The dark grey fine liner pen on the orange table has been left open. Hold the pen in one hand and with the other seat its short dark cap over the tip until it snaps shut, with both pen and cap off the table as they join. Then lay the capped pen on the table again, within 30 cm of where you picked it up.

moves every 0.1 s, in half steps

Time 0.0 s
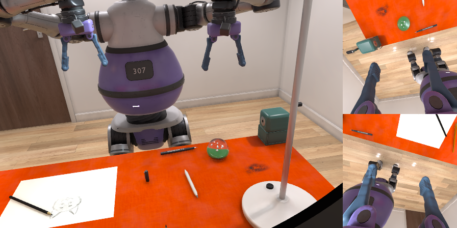C526 R430552440500600500401500488100e357508470 L533562445500600500401500487100e582518507

R500500500500500500494
R507508499500506500500
R521520497500514500488
R540538496500528500500
R558556496500540500494
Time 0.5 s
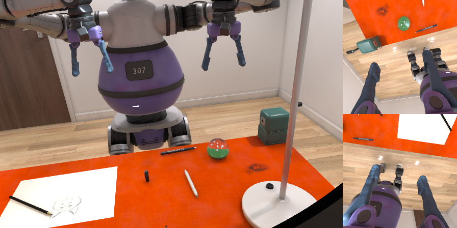C526 R436558439500600500400500504084e361509468 L533562445500600500401500487100e582518507

R568566494500546500500
R571568493500548500493
R571568493498550499500
R571568493498550499494
R571568493498550499500e568522485
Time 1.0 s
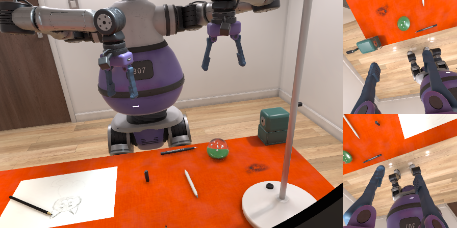C526 R456577437499600500413499549069e378515462 L533562445500600500401500487100e582518507

R571570493499550497494e569524488
R572570494499550497500
R571568493498550499494
R571568493498550499500
R572568494498550499495
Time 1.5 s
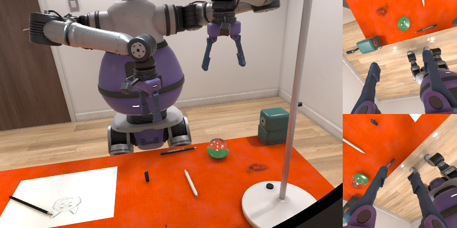C526 R476597436499600500446499584053e399524460 L533562444500600500401500487100e582518507

R571568493500548500500
R569568492499548497500
R557556493498542499500
R543540495498530499500
R526524498498516499500
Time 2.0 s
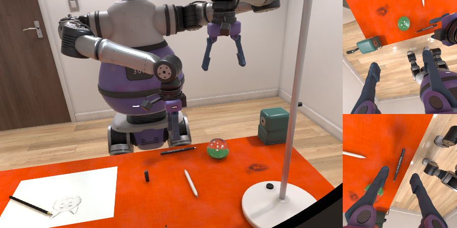C526 R491611435499600501479499598052e419536464 L533562444500600500401500487100e582518507

R510508498498506499500
R501500498
hold
R498500499500500500471
R494508499
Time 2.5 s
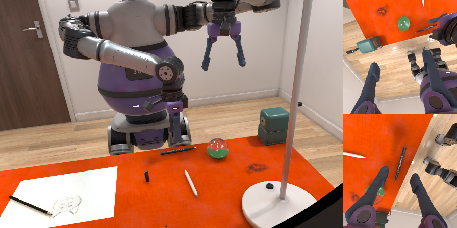C526 R492612435500600500481500598052e421537465 L533562445500600500401500487100e582518507

R484522496
R473540495
R465552493
R470552494
R484542496
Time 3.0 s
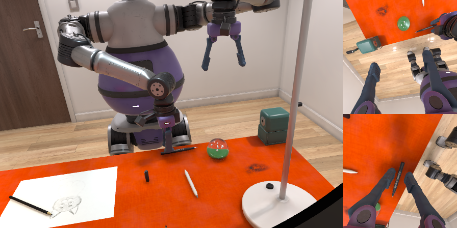C526 R485624433500600500481500598023e416542463 L533562444500600500401500487100e582518507

R494530499
R497520501498502499477
R499514502
R500508500500500500500
R500508500
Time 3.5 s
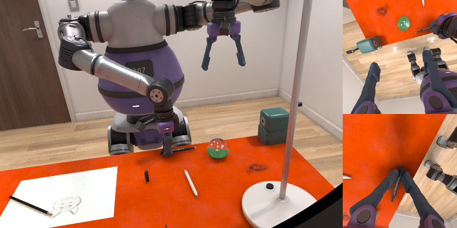C526 R484628434500600500482500598008e415545463 L533562445500600500401500487100e582518507

R500506496
hold
hold
R501492494498496499500 L497508489498502508490
R504474488496492498500 L493516478496506516479
R509452482492484498500 L488522467494510529500
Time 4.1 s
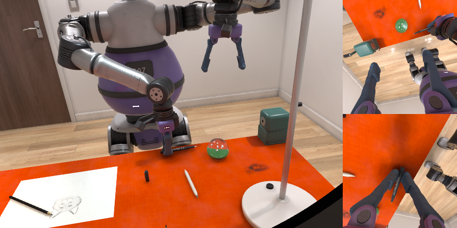C526 R485626432501600499479502598008e415544463 L532563442494600499401494490099e582520507

R511438474488474496500 L482528457493512537469
R515438463483458494500 L482534452491514540500
R519446454477446493500 L480534452490514542490
R524452449473440491500 L480534452490514542500
R523452447471436490500 L480532452490514542489
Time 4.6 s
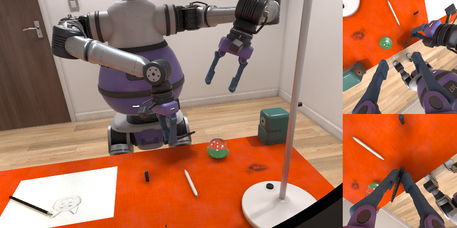C526 R489610421511598482441521578008e412535462 L527572429457590494410457504058e583532505

R523452447471436490500 L480532452492514543500
R525452447471436492500 L480532452492514543491
R525454447471434492500 L479534453490514542500e468550470
R524456449471436490500 L475534456490514542495e460548468
R518462455476446490500 L458540467492512538500e456552468
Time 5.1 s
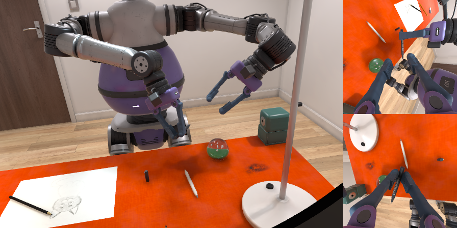C526 R496597407535589471412542521008e407534460 L521581416424565497436426520034e574546497

R514470469481458493500 L440546481492512534500e455554475
R508482484488478496500 L439542491493510528500
R503496495496494500500 L449534499494506520500
L470518501497502510500
hold
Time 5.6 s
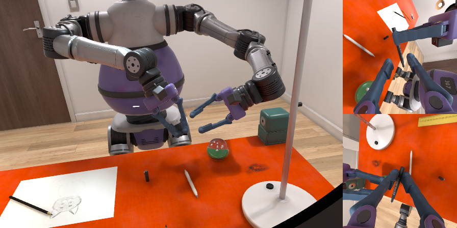C526 R498593402543585470411545500008e406535460 L508591414411546500456415529034e565557493

hold
L500500500500500500500
hold
L497502501500500500492
L488506501
L477512502497502501489
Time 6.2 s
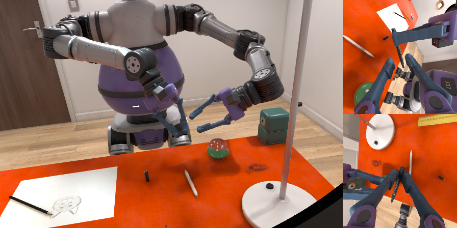C526 R498593402543585470411545500008e406535460 L506592414411545500456415529026e565558493

L466516501
L462518501498500499500
L469514500498500499500
L481510502
L493506501
